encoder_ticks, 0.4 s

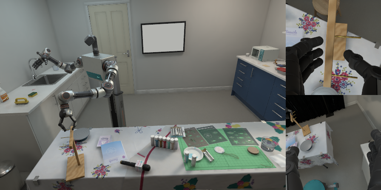R joints -1 63 47 102 -71 86 -110, 453 -491 614, 68 59 -44, 55 -80 -21, 126, tips 0 -75 145, 23 74 147, 0 74 147, -23 74 147. L joints 70 41 -52 62 -140 94 -23, 725 471 347, 23 38 -90, 85 -53 0, 37, tips 0 28 144, 23 -27 146, 0 -27 146, -23 -27 146. Torso joints 824. Base. Camera 1142 1556 1081, -68 -59 -44, -63 77 -5
2033,2770,2584,3209,1242,3023,802,126,0,-75,145,23,74,147,0,74,147,-23,74,147,2841,2516,1459,2757,452,3117,1787,37,0,28,144,23,-27,146,0,-27,146,-23,-27,146,824,0,0,2048

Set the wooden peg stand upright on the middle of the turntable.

2033,2769,2585,3208,1243,3024,801,126,0,-75,145,23,74,147,0,74,147,-23,74,147,2812,2516,1455,2715,449,3054,1768,35,0,26,144,23,-26,146,0,-26,146,-23,-26,146,824,0,0,2048
